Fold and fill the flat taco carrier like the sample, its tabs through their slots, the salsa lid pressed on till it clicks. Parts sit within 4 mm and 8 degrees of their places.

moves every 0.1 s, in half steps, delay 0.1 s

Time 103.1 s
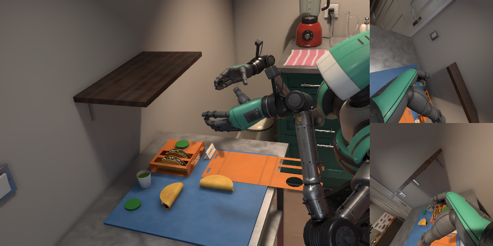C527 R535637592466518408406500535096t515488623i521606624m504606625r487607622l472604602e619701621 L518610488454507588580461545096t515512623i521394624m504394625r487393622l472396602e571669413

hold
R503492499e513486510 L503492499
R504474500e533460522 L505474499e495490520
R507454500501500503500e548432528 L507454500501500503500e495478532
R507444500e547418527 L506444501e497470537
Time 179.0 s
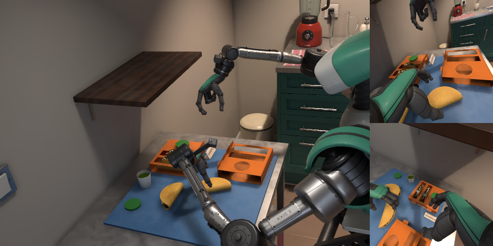C527 R513652566510589456408525530056t515512624i524582625m506582626r490540566l479539560e614624586 L502689515536592511513507401080t515501625i524406625m506406625r490460566l479461559e520666411

hold
hold
hold
R491500488 L499516502500502500500t500496500i500506500m500505500
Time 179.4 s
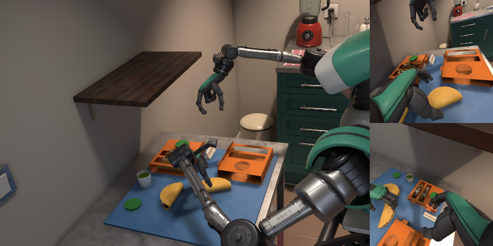C527 R513651566510589456408525530056t515512624i524582625m506582626r490540566l479539560e614623586 L502688515536593511513507401080t515501625i524406625m506406625r490460566l479461559e520666411

R483500478 L500532504500504500500
R481500473e483488490 L501542503i500506500m500505500
R484500476e484490491 L502542501500502500500t500497500i500506500m500505500
R492498486 L500538500t500497500i500506500m500505500
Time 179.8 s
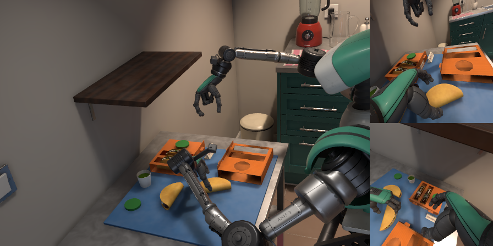C527 R510652562510589456408525530056t515512624i524582625m506582626r490540566l479539560e611623585 L502695515537592510511507401070t515497625i524413625m506411625r490460566l479461559e521668412

L502530501t500497500i500506500m500505500
L500518500t500497500i500505500m500505500
R500500500 Lt500497500i500505500m500505500
Lt500497500i500505500m500505500
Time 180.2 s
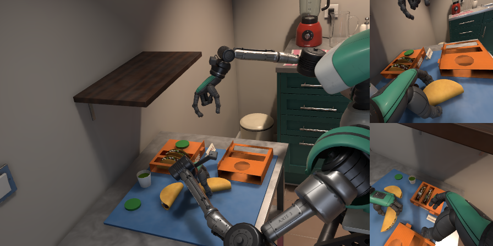C527 R510652561510589456408525530056t515512624i524582625m506582626r490540566l479539560e610622584 L502700515537592510511507401060t515493625i524420625m506418625r490460566l479461559e522670412

L501500498t500496500i500505500m500505500
Li500499500m500505500
Lt500501500i500499500m500505500
Lm500505500
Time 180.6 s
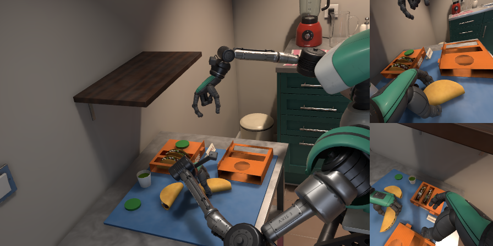C527 R509652561510589456408525530056t515512624i524582625m506582626r490540566l479539560e610622584 L502700515537592510511507401053t515491625i524422625m506424625r490460566l479461559e522670412

Lm500505500
Lm500505500
Lt500497500i500501500m500501499
Lt500491500i500504500m500502499r500499498l500499498
Lt500489500r500500497l501500497
